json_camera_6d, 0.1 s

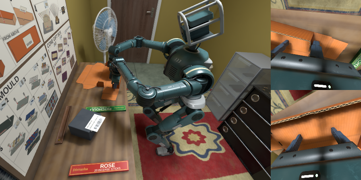R -180 -123 1083, -12 76 64, -4 64 -77, 100. L -144 -24 943, -21 68 70, -5 71 -70, 0. Base. Camera 634, 11 -76 -64
{"right": {"position": [-0.180, -0.123, 1.083], "rotation": [0.991, 0.122, 0.048, -0.042, 0.638, -0.769], "gripper": 0.100}, "left": {"position": [-0.144, -0.024, 0.943], "rotation": [0.978, 0.178, 0.113, -0.047, 0.709, -0.704], "gripper": 0.000}, "base": [0.000, 0.000, 0.000]}

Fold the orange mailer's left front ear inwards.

{"right": {"position": [-0.181, -0.115, 1.089], "rotation": [0.992, 0.118, 0.049, -0.036, 0.625, -0.780], "gripper": 0.100}, "left": {"position": [-0.146, -0.043, 0.961], "rotation": [0.977, 0.184, 0.108, -0.039, 0.651, -0.758], "gripper": 0.000}, "base": [0.000, 0.000, 0.000]}
